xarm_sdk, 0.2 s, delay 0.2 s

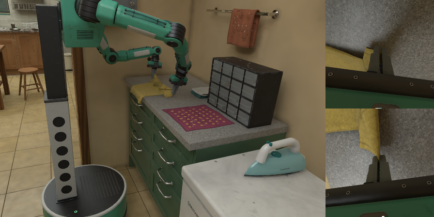R 608 -74 954, -17 26 -95, 99 4 -16, 2. L 614 320 956, -15 -22 -96, 99 0 -16, 3. Base. Camera -110 -1506 1485, 38 84 -38, 92 -39 5
right.set_servo_cartesian([608.2, -74.3, 954.0, -170.3, -15.0, 89.8])
right.set_gripper_position(18)
left.set_servo_cartesian([613.7, 320.1, 955.8, -170.7, 12.4, 91.8])
left.set_gripper_position(22)
base.move(0.0, 0.0, 0.0)

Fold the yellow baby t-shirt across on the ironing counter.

right.set_servo_cartesian([627.2, -74.4, 939.6, -165.8, -13.9, 89.7])
right.set_gripper_position(0)
left.set_servo_cartesian([633.7, 320.6, 940.7, -166.2, 11.6, 92.7])
left.set_gripper_position(34)
base.move(0.2, 0.0, 0.0)
